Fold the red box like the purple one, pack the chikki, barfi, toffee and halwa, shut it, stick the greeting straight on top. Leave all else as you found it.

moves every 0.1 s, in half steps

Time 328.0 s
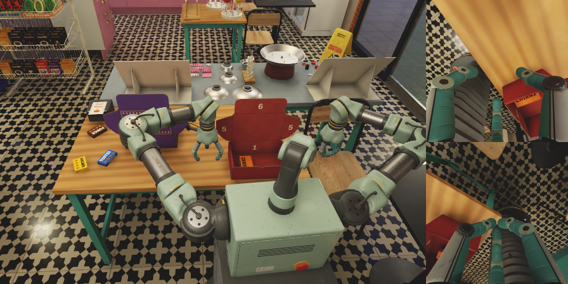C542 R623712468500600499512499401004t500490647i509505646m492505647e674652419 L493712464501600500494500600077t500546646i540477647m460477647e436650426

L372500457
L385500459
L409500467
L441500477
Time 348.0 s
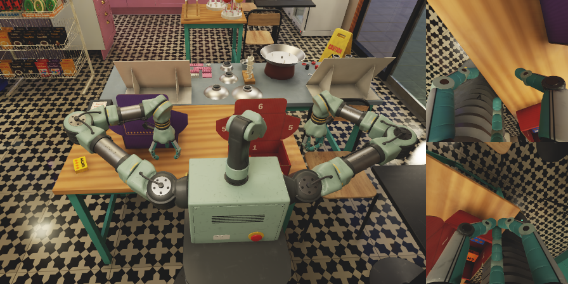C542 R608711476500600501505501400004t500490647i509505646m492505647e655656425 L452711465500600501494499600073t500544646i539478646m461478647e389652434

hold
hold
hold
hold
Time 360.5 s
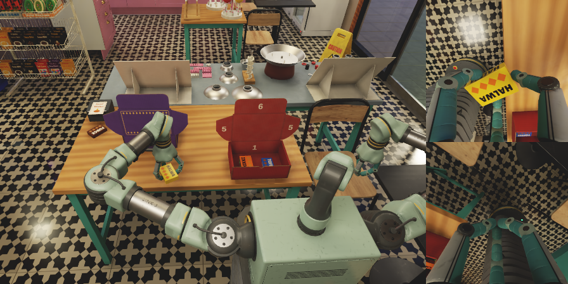C542 R651712441500600500507500400004t500490647i509505646m492505647e698656389 L456712440500600500453500588059t500536646i533481646m467482646e423658378

hold
hold
hold
hold
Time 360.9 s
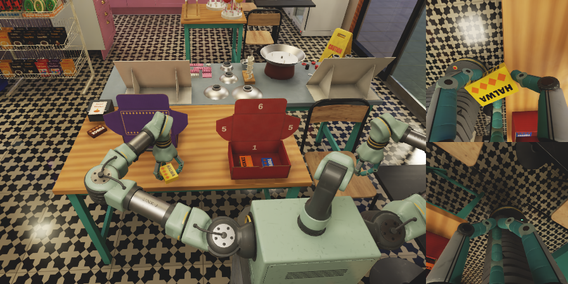C542 R651712442500600500507500400004t500490647i509505646m492505647e698656389 L456712440500600500452500588059t500536646i533481646m467482646e424658378

Li487504497m513503498
L504496498
L518498505500502500500
L539498514500504500500
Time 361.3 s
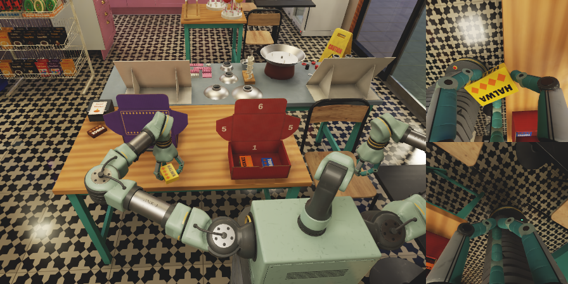C542 R651712441500600500507500400004t500490647i509505646m492505647e698656389 L457712440500600500453500588059t500535646i533481646m467481647e424658379

L572498525500508500500
L600496534500512500500
L619496542500514500500
L623496543500514500500
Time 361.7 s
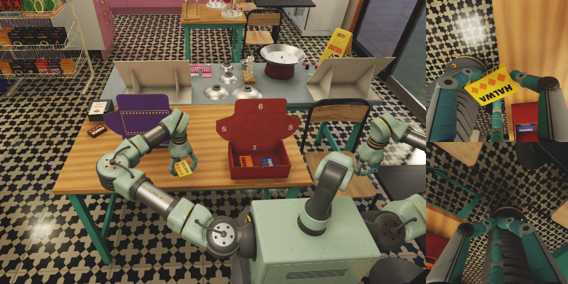C542 R651712442500600500507500400004t500490647i509505646m492505647e698656389 L473712446500600499458501591059t500535646i533481646m467481647e430656391

L623496543501514498500
L622496541501514498500
L621498543501514498500
L621498543501514498500
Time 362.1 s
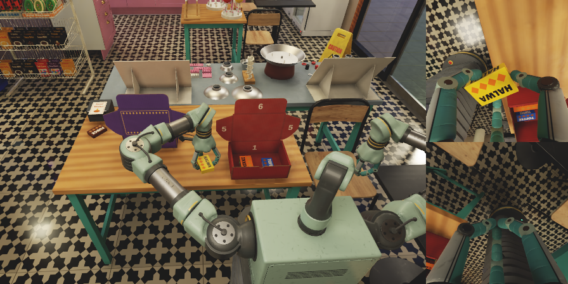C542 R651712442500600500507500400004t500490647i509505646m492505647e698656389 L495712455500600499467501594059t500535646i533481646m467481647e443654408

L621498543500514500500m514504496
L622496541500514500500
L622496541503514499500
L622498541501514498500
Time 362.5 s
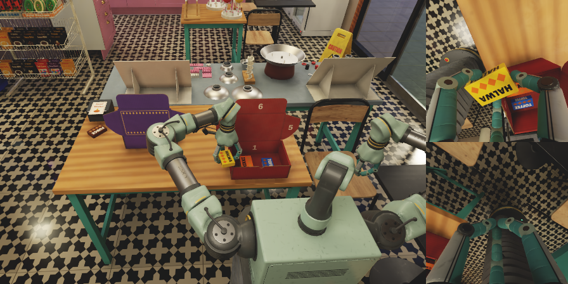C542 R651712442500600500507500400004t500490647i509505646m492505647e698656389 L518712463500600499475501597058t500535646i533481646m467481647e461653422

L621498543501514498500
L621496543501512498500
L619496542503512499500
L619496542503514499500
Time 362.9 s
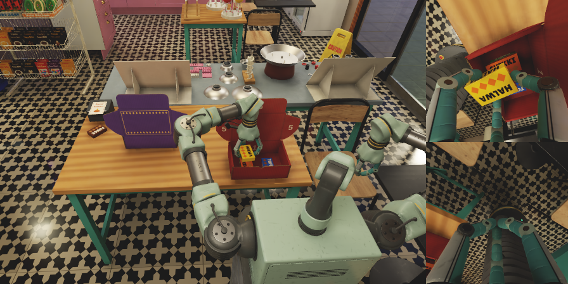C542 R651712442500600500507500400004t500490647i509505646m492505647e698656389 L540712472500600499483501599058t500535646i533481646m467481647e482653431

L619496542500514500500
L616496540500514500500
L598498533501512498500
L572498525503508499500
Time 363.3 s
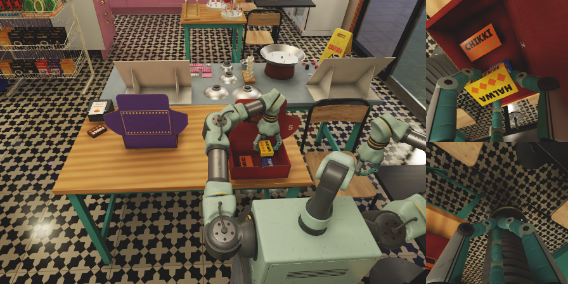C542 R651712442500600500507500400004t500490647i509505646m492505647e698656389 L562712479500600499492501600058t500535646i533481646m467481647e507653435

L539496514
L514496505
hold
L498498496501502498500
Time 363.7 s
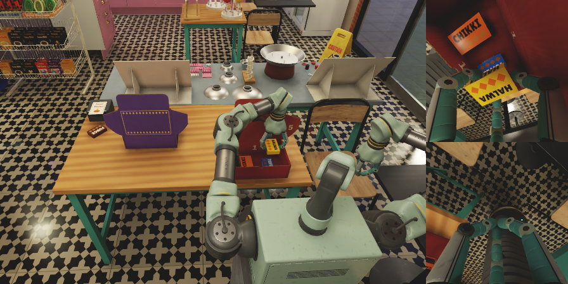C542 R651712442500600500507500400004t500490647i509505646m492505647e698656389 L567712482500600500493500600058t500535646i533481646m467481647e513654435

hold
L498496496t500495499i487503497m513504497
L497500498
L498516499
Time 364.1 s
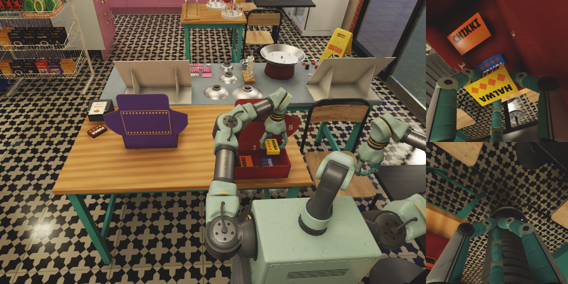C542 R651712442500600500507500400004t500490647i509505646m492505647e698656389 L567712482500600500494500600059t500535646i533480646m467481647e513654435

L499538497
L499562497
L499578497
L498586496
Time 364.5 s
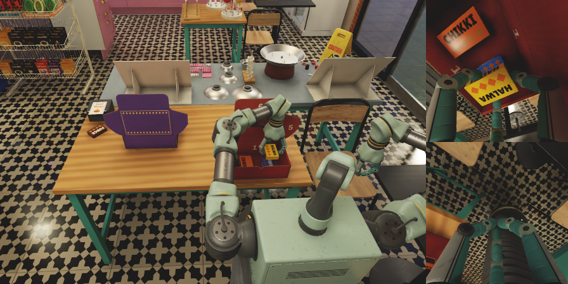C542 R651712442500600500507500400004t500490647i509505646m492505647e698656389 L567722482500600500494500600059t500535646i533480646m467481647e513660436

L498584496
L498564496
L498540496
L499516497
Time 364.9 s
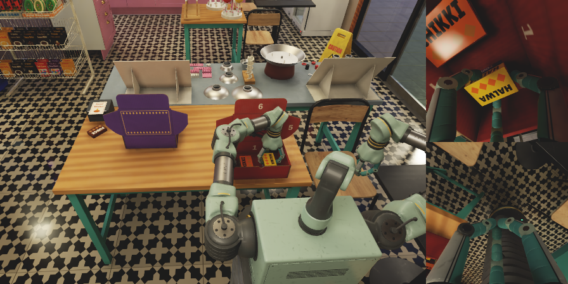C542 R651712442500600500507500400004t500490647i509505646m492505647e698656389 L567735482500600500494500600059t500535646i533480646m467481647e512668437

hold
hold
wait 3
L496494495
hold
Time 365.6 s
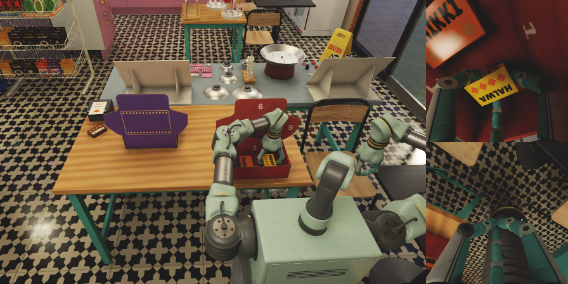C542 R651712442500600500507500400004t500490647i509505646m492505647e698656389 L567736482500600500494500600059t500535646i533480646m467481647e512669437

hold
hold
Lt500497500i490503498m510503498
Lt500499500i497501500m503501500
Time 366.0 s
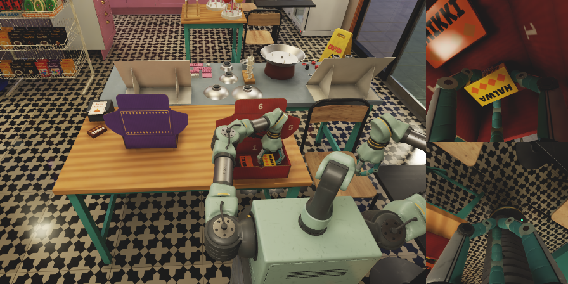C542 R651712442500600500507500400004t500490647i509505646m492505647e698656389 L567736481500600500494500600059t500536646i533480647m467481647e512669437

Lt500501500i501500500m499500500
Lt500502500i502499500m498499500
Lt500503500i502498500m498498500
Lt500504500i503498500m497498500
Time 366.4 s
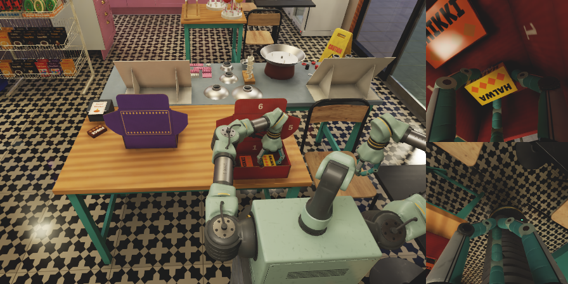C542 R651712442500600500507500400004t500490647i509505646m492505647e698656389 L567736481500600500494500600065t500538646i536479647m465480647e512669437

Lt500508500i506497500m495497500
Li504498499m496497499
Lt500505500
Li501500500
L498496499
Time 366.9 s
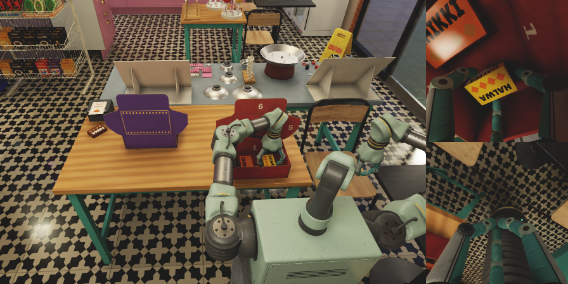C542 R651712442500600500507500400004t500490647i509505646m492505647e698656389 L567736481500600500494500600076t500545646i540477646m461477647e512669437

L497484498
L497466498
L498428496
L493398496
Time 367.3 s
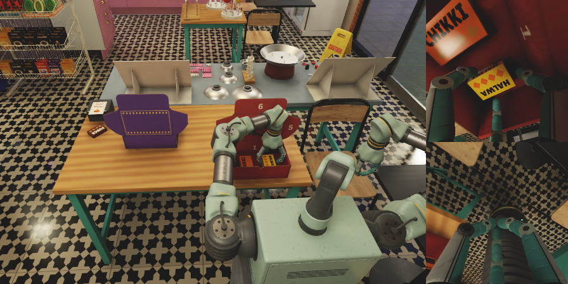C542 R651712442500600500507500400004t500490647i509505646m492505647e698656389 L567731481500600500494500600077t500546646i540477647m460477646e512665437

L474382492
L449392487
L413424482
L389458478
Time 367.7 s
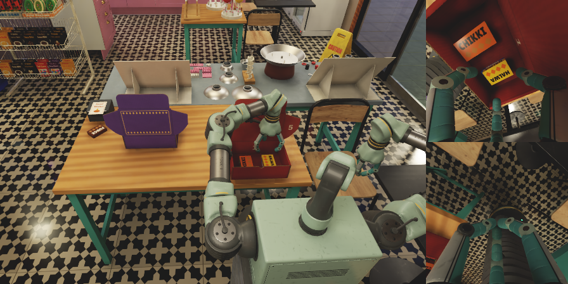C542 R651712441500600500507500400004t500490647i509505646m492505647e698656389 L559712480500600500494500600077t500546646i540477647m460477646e504652435

L373484477
L374492475
L394494479
L420494482
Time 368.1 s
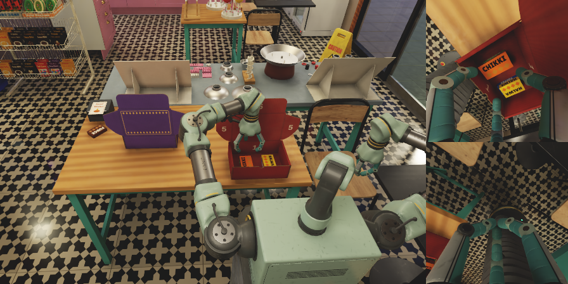C542 R651712442500600500507500400004t500490647i509505646m492505647e698656389 L537710476501600500494500600077t500546646i540477647m460477646e482650431

L455496489
hold
hold
L498498499
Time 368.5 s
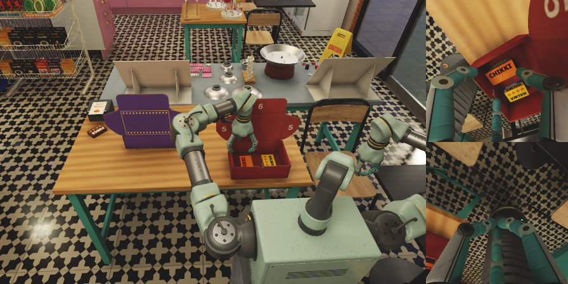C542 R651712442500600500507500400004t500490647i509505646m492505647e699656389 L532710475500600500494500600077t500546646i540477647m460477646e478650429

hold
hold
hold
R482486505503498499500t500506500i496498500m504498500 L496498495500494500500t500495500i496502500m504503500
R465476512504498501500 L495498494499488497500
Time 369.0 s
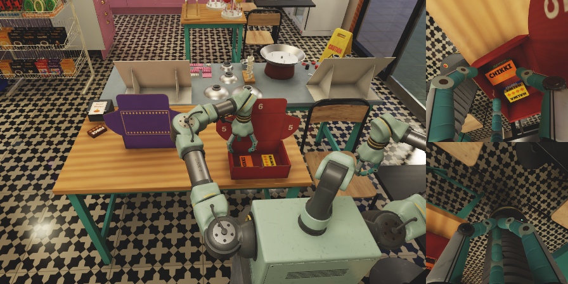C542 R651712442500600500507500400002t500491647i508505647m492504647e698656390 L532710475500600500494500600075t500545646i540477647m461477646e478650429

R449466521509498501500i496497500m504498500 L491498492498484496500t500495500i496503500m504503500
R440460524509498501500t500505497i495497497m505497497 L490500490499482494500t500496500i496503500m504502500
R433456527512496501500t500506497i494496496m507495496 L491500489498480496500t500496500i496503500m504502500
R429452529511496502500i494496496 L491500489499480494500t500496500i495502500m504502500
